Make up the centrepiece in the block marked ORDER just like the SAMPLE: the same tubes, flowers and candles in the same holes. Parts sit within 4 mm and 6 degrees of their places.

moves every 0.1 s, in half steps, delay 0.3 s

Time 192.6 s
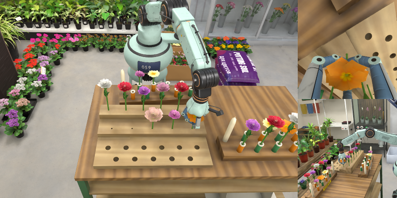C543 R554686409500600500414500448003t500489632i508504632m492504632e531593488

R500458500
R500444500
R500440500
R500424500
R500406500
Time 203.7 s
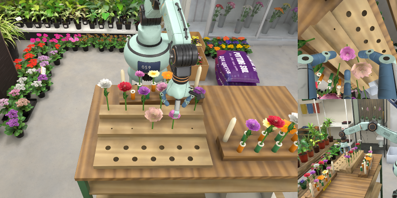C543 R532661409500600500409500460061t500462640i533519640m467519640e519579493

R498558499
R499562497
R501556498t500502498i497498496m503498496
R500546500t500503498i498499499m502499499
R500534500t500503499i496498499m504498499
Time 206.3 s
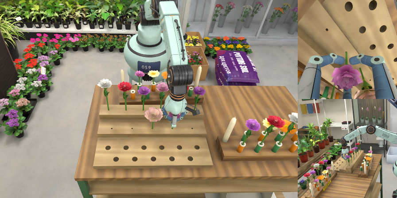C543 R532682409500600500409500460011t500485633i511506633m488507632e519586489

Rt500505500i496497500m504498500
Rt500500499i499499499m501499499
Rt500502498i496498497m503498497
hold
Ri497498497
hold
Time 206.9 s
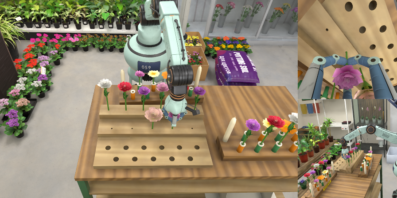C543 R532682409500600500409500460003t500489633i507504633m492505633e520586489

hold
R500480500m502499499
R500460500
R500446500
R499442502
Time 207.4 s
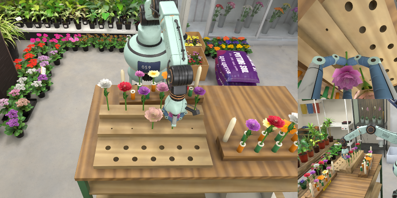C543 R532680409500600500409500460002t500489632i507504632m492505632e519586489

R500424500
R500410500
R499398502
R500394504500502500500
R502392510
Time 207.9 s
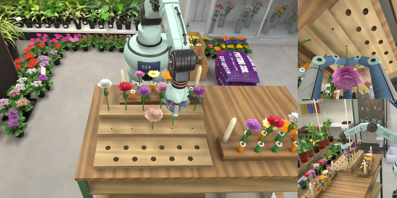C543 R532661409500600500409500460002t500489632i507504632m492505632e519579493

R505396518502502501500
R509402533502502501500
R511410547
R515426562500502500500
R518448575
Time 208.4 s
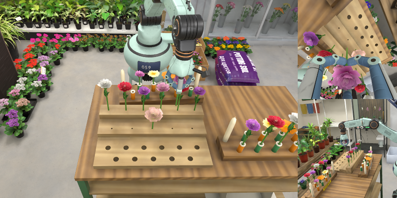C543 R533633413500600500408500461002t500489632i507504632m492505632e519571499

R521472587502502501500
R523494597
R525516598500502500500
R525530598
R523542597503502499500
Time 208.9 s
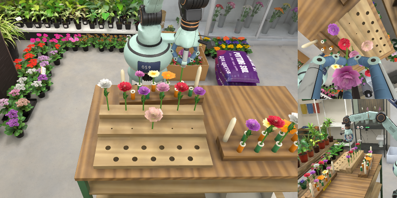C543 R538621434500600500407500462002t500489632i507504632m492505632e518553519

R523548592503502499500
R523554588
R520560584500502500500
R520564580500504500500
R518568575
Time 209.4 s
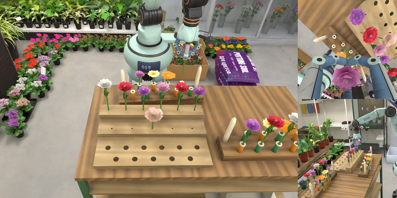C543 R545632460500600499407500464002t500489632i507504632m492505632e516543539

R514568560503502499500t500502498i498498499m502498498
R510564540
R506548520
R503530508
R501516503
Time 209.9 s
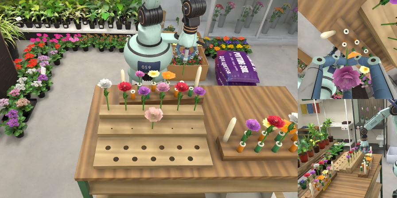C543 R549650478500600500406500466002t500489632i507504633m492504632e516541544

R500506500
R500502500
hold
hold
R500510500496500500500
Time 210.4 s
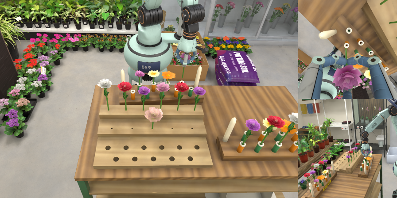C543 R549655479500600500406500466002t500489632i507504633m492504632e517542543

R503520499492500503500
R503520499
R503516499497500501500
R500514500
R499514502
R500512500
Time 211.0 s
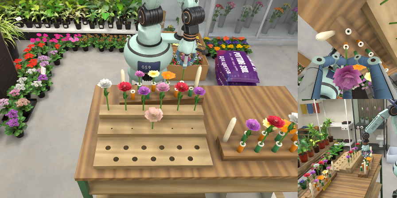C543 R550658479499600497406498466002t500489632i507504633m492504632e518542542

R500512500
R500516500
R500522500
R500530500
R499538502498500499500
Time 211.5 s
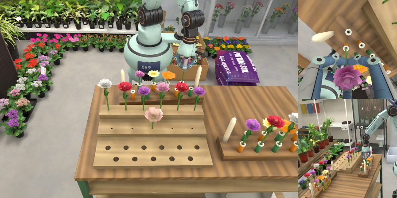C543 R550662479499600496406497466002t500489632i507504633m492504632e519543540

R499542502496500500500
R499544502494500499500
R501540503494500499500
R499532502496500500500
R500522500496500498500
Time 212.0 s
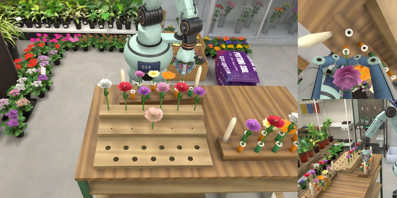C543 R550672479499600494406497466002t500489632i507504633m492504632e522545535

R500514500
R500508500
R500504500
Rt500502499i497498497m502499499
hold
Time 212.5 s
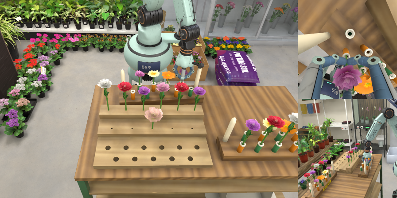C543 R550679479500600491406497467002t500489632i507504633m492504632e523547532

hold
Rt500501499i499499499m501500499
Rt500500499i500500501m501500500
Rt500498500i502501500m498501500
Rt500496500i504502500m496502500
Rt500489501i512507500m490506500
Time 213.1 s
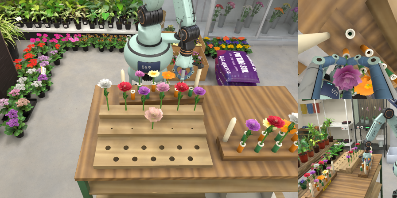C543 R550679479500600491406497467003t500489632i507504632m492505632e523547532

Rt500482500i518511500m483510500
Rt500485500
Ri510506500
Rt500498500i504502500
Rt500500501
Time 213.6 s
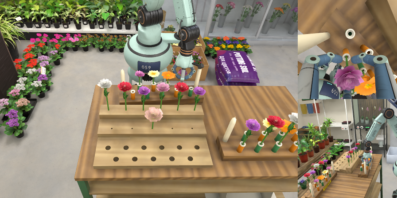C543 R550679479500600491406497467036t500472632i522513632m478513632e523547532

R500498500t500495505i506503505m494503505
R500492500t500495504
R500488500t500494506i507504510m493504510
R500488500t500493508i507504509m493504509
R500490500
hold
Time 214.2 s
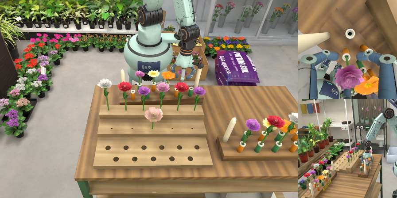C543 R550678479500600491406497467054t500466636i530517637m469517637e523546533

hold
hold
hold
R500476500t500498501
R500448500t500500499i498499498m502499498
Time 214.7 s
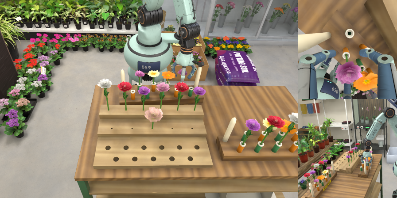C543 R550676479500600491406497467067t500460644i537521645m463521645e522546534

R499422502t500502500i495497499m505497499
R500408500t500502497i498499497m502499497
R501414487502500501500t500502499i497498499m503498499
R505430471504500502500t500499500i502501500m499501500
R512448442504500500500t500503499i497499498m503498498
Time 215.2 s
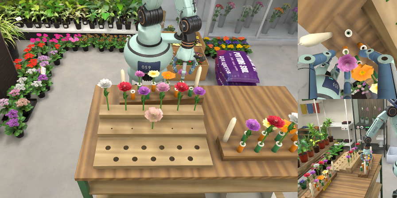C543 R550663479500600491406497466063t500460644i534519644m466519644e517542544

R516460413504500500500t500500499i501501499m499501499
R519468398506500501500
R520472395506500501500
R521476393504498500500
R520476395503498499500
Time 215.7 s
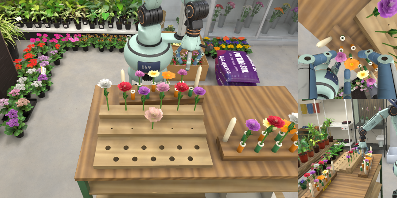C543 R552647464500600494406498466059t500462642i532519642m468518641e520545536

R518480405503500499500
R516486419
R511504443500500500500
R506518468500500500500
R503526484
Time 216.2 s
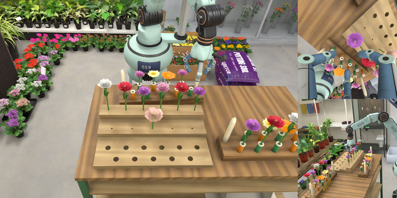C543 R558641437500600500406500466062t500461642i534520642m466520641e527558515

R500526496
R500518500
hold
R500502500
hold
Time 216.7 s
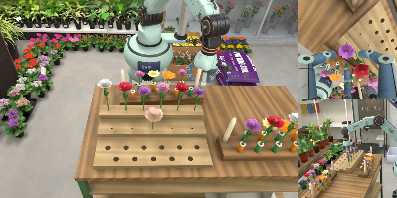C543 R559646431500600500406500466062t500461642i534520642m466520641e528562510

hold
hold
R500510500
R503522499
R503540499
R501552498
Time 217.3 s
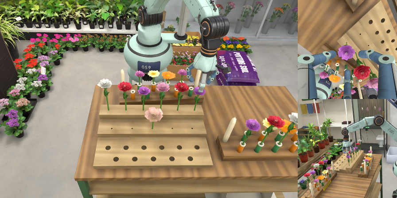C543 R559647431500600500406500466062t500461642i534520642m466520641e528562510

R500556500
R500552500t500502498i497498496m503498496
R500542500t500503498i499499500m502499500
R501532498i497498499m504498499
R500522500t500502497i497498494m503498494
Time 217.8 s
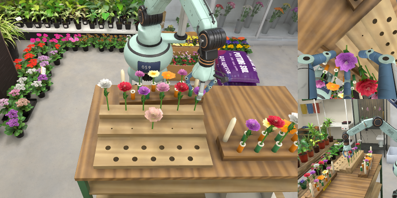C543 R559660431500600500406500466061t500461641i533519641m467519641e530566507

R500512500t500502495i497498494m503499494
Rt500502495i498499494m502499494
Rt500502496
R500500500t500508497i494497498m505497498
Rt500509498i490494499m510494499
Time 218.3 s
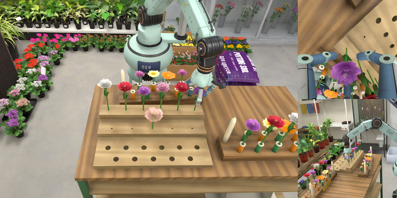C543 R559666430500600500406500466051t500465636i529516635m472517634e530567505

Rt500509499
Rt500506500i495497500m505497500
Rt500505500i497498500m503498500
Rt500504499i498499498m502499499
Rt500502500i499499500m501499500
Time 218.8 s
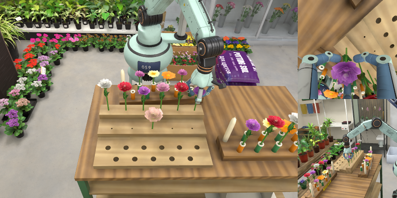C543 R559666430500600500406500466030t500476633i520511633m481511633e530567505

Rt500500499i497498498m503498498
Rt500503500i496498500m504498500
Rt500509500i496498500m504498500
Ri497498501m503498501
Rt500504500i496498500m504498500
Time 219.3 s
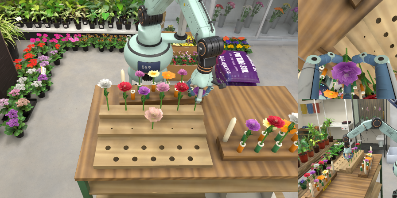C543 R559666430500600500406500466023t500479632i517509632m484509632e530567505

Rt500497499i496498500m504498500
Rt500500499i499500499m501499499
Rt500503498i498499498m502499498
hold
Rt500503501i498499501m502499501
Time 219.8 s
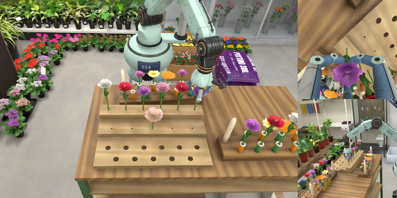C543 R559666430500600500406500466013t500484632i512507632m488507632e530567505

Rt500499500i499499500m501499500
Rt500500499i498499499m502499499
Rt500502499i497498498m503498498
hold
Rm502499500
Rt500501500
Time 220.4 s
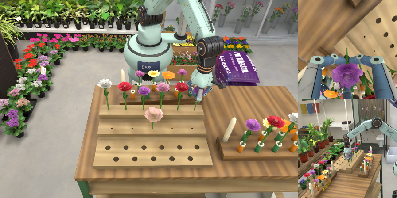C543 R559666430500600500406500466007t500488631i510506631m490506631e530567505

R500498500
R500480500
R500462500
R499450502
R500446500
R500442500
R500442500
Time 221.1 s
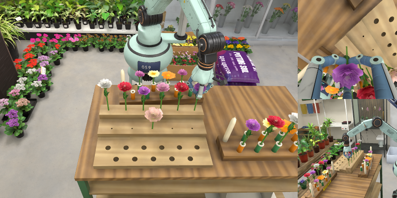C543 R559659431500600500406500466007t500488632i510506632m490506632e529565507

R499440502
R497436507
R488446521
R479464541500502500500
R467480566
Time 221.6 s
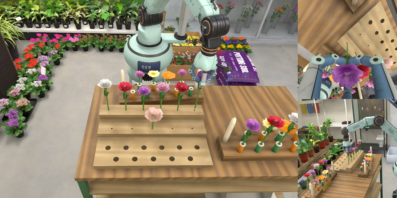C543 R559642431500600500406500466007t500488632i510506631m491506632e528561511

R457490583502502501500
R453498591502504501500
R454500589
R458502580
R467506566501502498500
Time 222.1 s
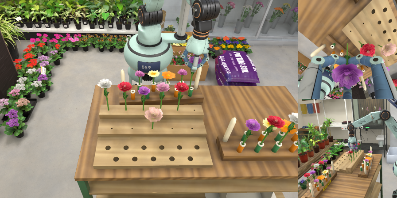C543 R549637449500600499405500468007t500488632i510506631m491506632e520548528

R479512541
R489516519502502501500
R497512507
R501506503
hold
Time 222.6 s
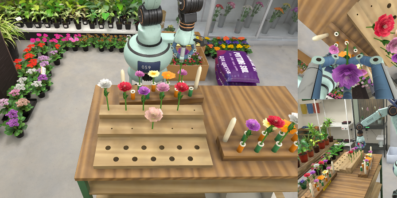C543 R542639464500600499405500469007t500488632i510506631m491506632e515542541

hold
hold
R499510502502500501500
R499520502i498498498m500499499
R500522500503500499500
R502516501
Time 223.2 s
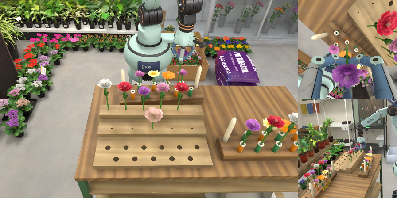C543 R542640465500600500405500469007t500488632i510506631m491506632e515542540

R502514501
R499512502
R500512500
R500514500
R500516500
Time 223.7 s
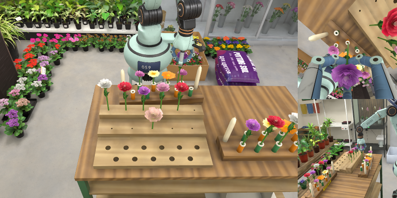C543 R542645465500600502405501469006t500488632i509505631m490505631e516543538

R500522500
R501530498
R500538496502500501500
R500542496504500502500
R501544494504500500500
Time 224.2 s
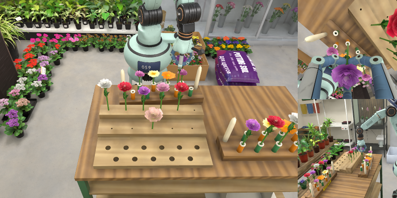C543 R542650465500600502405501469006t500488632i509505631m490505631e517544536

R500540496504500500500
R500532496504500500500
R501522498
R501512498
R500506500
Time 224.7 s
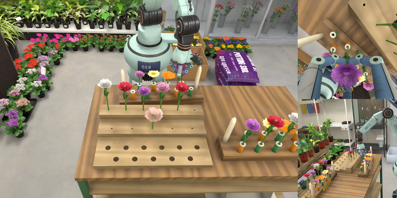C543 R542661464500600506405501470006t500488632i509505631m490505631e519548528

R500504500
hold
hold
hold
R500498500i499499499m501500500
